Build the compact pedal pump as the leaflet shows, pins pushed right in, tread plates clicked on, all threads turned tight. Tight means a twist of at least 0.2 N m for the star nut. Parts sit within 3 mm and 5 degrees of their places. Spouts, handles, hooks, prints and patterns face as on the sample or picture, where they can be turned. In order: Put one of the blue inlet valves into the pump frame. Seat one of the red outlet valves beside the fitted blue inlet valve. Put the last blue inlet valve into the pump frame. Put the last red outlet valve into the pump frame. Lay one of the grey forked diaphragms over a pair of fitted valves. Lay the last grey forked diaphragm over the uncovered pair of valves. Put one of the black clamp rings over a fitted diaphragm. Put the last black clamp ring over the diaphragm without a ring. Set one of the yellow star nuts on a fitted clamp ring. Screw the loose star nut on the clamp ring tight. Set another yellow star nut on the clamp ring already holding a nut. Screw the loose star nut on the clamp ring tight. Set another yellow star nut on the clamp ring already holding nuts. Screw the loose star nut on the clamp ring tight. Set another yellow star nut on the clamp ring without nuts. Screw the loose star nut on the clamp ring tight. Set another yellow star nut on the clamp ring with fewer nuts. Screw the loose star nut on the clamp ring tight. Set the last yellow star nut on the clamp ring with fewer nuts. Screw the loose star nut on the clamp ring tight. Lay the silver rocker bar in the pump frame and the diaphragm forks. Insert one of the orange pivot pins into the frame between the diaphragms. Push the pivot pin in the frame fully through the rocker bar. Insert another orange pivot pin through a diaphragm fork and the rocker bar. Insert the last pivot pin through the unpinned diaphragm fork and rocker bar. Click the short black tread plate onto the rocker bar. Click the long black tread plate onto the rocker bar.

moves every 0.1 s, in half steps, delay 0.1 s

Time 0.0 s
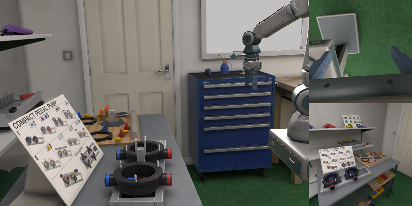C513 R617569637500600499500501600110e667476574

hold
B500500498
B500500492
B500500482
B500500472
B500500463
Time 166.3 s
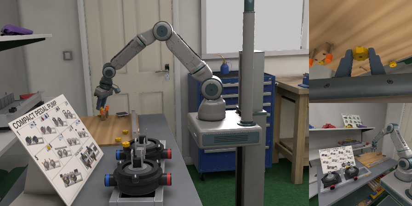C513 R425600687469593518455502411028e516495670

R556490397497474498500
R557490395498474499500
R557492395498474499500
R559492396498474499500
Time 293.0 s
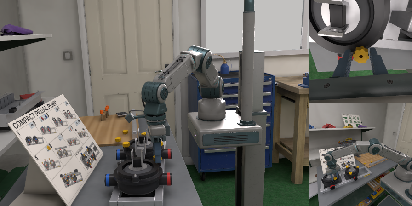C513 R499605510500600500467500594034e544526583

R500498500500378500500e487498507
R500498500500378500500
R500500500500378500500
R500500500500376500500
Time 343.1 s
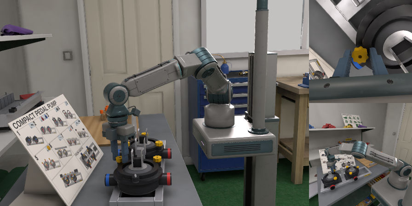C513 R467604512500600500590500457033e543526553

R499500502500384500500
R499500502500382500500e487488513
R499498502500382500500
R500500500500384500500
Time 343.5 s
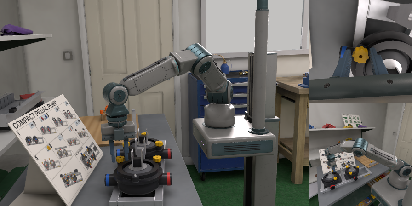C513 R467604512500600500592500538033e540523556

R500500500500384500500
R499500502500384500500
R500498500499382502500
R500498500499382502500
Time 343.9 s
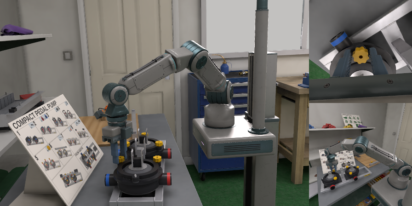C513 R467604512500600500534500594033e537520560

R500498500500384500500e485492516
R500500500502384501500
R500500500502384501500
R499498502500384500500
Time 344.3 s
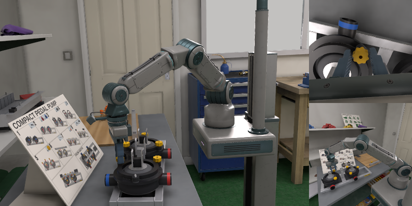C513 R467604512500600500454500589033e533518564

R499500502500384500500
R499500502500382500500
R500500500500382500500
R499498502500384500500e483496515
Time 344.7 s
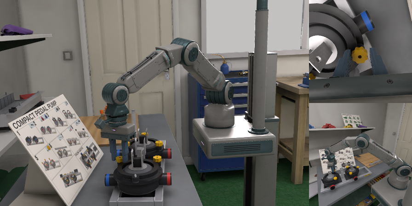C513 R467604512500600500403500525033e529517568

R499500502502384501500
R500500500500384503500
R500500500500384500500
R499500502500384500500
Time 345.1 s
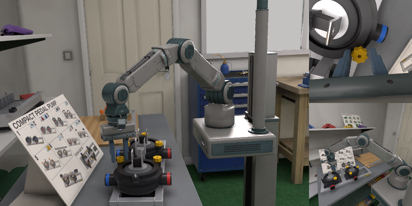C513 R467604512500600500416500446033e525516572

R499500502500382500500
R500500500502382501500
R499500502500384503500
R500500500500392500500
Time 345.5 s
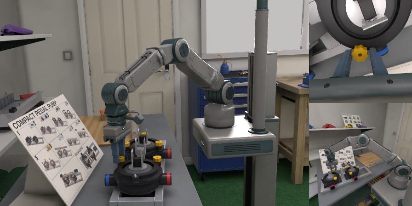C513 R467605512500600500483500401033e520517576

R502498501500430500500
R500500500500472500467
R500500500
R499500502500500500500
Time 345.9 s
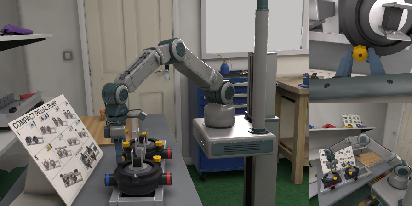C513 R467605512500600500515500401028e518517577

hold
R499500502500508500500e506500495
R499500502500546500500e514498488
R500500500500588500500
R500500500498612499500
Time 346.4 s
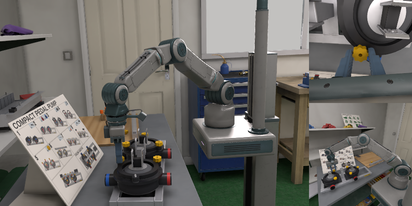C513 R467605512500600500494500400028e521517575

R500500500498618499500
R501500498498618499500
R500500497498616499500
R500500497498616499500
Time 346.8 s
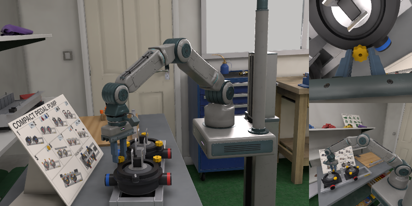C513 R467605512500600500423500437028e525516572

R498500496498618499500e524504475
R498500496498618499500
R496500495497618500500
R496500495497618500500
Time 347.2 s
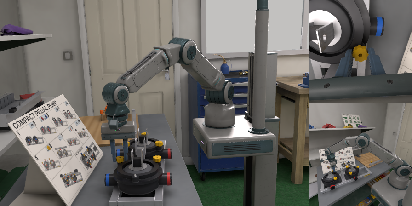C513 R468604513500600501401500514028e530517568

R496500495497618500500
R495500496497616500500
R494500495497616500500
R494500495497618500500
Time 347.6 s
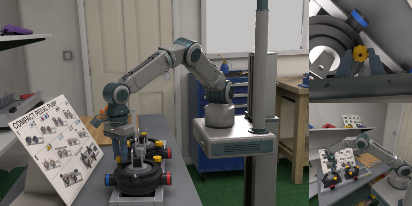C513 R468604512500600501444500583028e533518564

R494500498497618500500e520512477
R494500498497618500500
R494500498499618502500
R493502500499618502500
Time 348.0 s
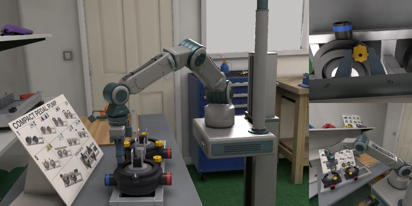C513 R468604512501600500523499597028e537520560

R494502501499616502500
R494502501499616502500
R496502502499618502500e519516479
R498502503500618500500
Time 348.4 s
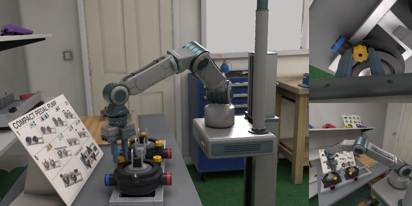C513 R468604512501600500587499549028e540523556

R498502503500618500500
R499502504500618500500
R499502504500618500500
R501502506500618500500e517520481
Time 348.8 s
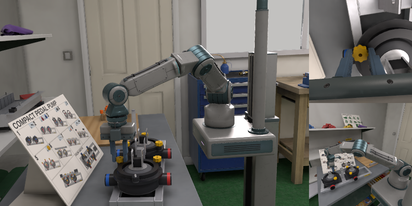C513 R467604511500600500595500468028e543526553

R501502506500610500500
R502502504500572500500
hold
hold
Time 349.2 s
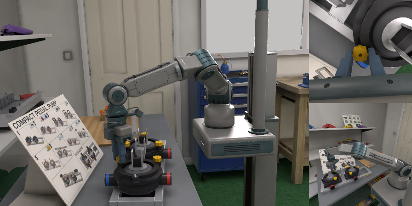C513 R467604512500600499558500419028e545529551

R503502502
R503502502500500500510
R503502502500500500505
hold
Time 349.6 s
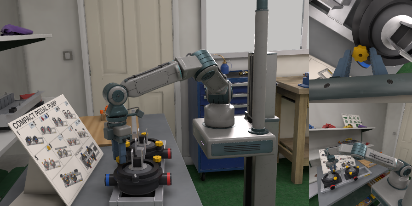C513 R467604512500600500557500418038e545529551

hold
R499500502500492500500
R499500502500454500500
R499500502500412500500
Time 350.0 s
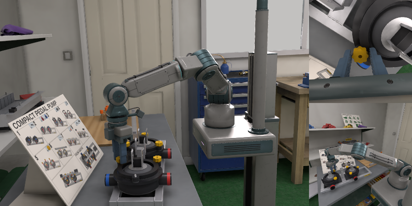C513 R467605512500600500567500426033e545529551

R500498500500388500500
R500498500500382500500
R500498500500382500500e490486513
R500500500500384500500
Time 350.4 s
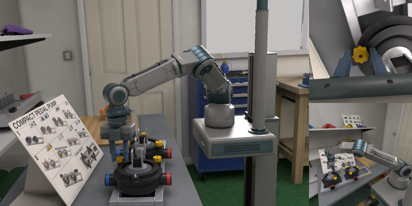C513 R467605512500600500600500498033e542525554

R500500500500384500500
R499500502500382500500
R499500502499382502500
R500498500499384502500
